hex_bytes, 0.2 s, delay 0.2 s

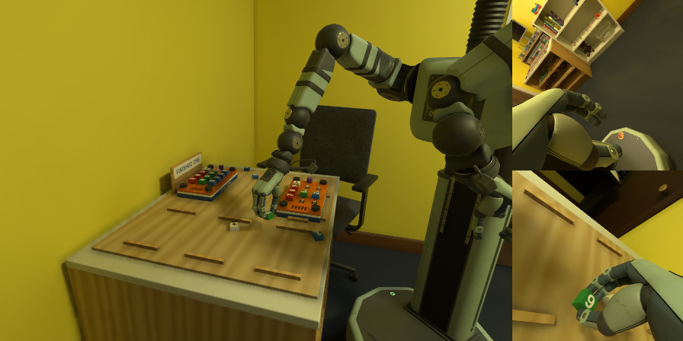R 29 373 711, 0 100 0, -74 1 -67, 19, tips 13 23 104, 20 54 105, 5 54 105, -8 34 52. L 423 282 457, -1 100 0, -100 -1 3, 35, tips 12 -15 104, 20 -63 105, 6 -63 105, -9 -34 56. Base. Camera 433, 0 33 94, 100 0 0

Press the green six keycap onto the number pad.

84F6407B57F27F8368F488008008008008008008008008008008007F47FD805800800800800903800800800800800800800800800800800800800800800
